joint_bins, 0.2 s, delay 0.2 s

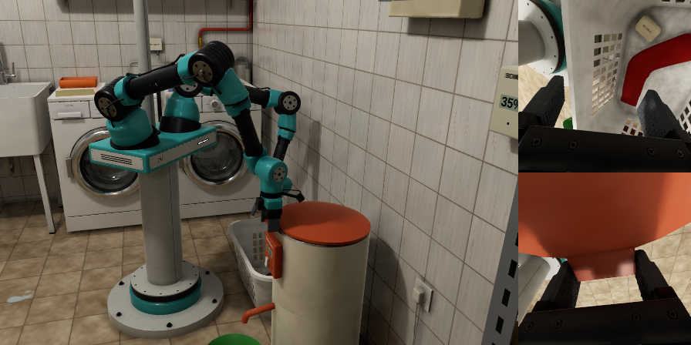R joints 0 65 106 -65 23 21, 620 -181 636, -2 -1 -100, 67 -74 0, 70. L joints 40 84 104 -66 19 159, 323 368 367, -40 -26 -88, 69 54 -48, 94. Camera 1198 -1411 1302, -42 84 -34, 89 45 1

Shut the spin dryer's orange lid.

129 134 124 128 130 128 179 128 128 128 128 128 128 254
